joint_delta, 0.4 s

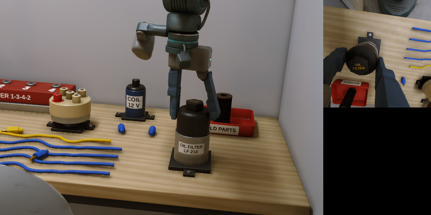R joints 21 47 89 0 45 -11, 604 -214 112, -2 1 -100, 17 99 1, 71. Torso joints 254. Camera -271 -270 429, 94 10 -33, 12 -99 4

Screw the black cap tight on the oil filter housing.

R506533434495528987490
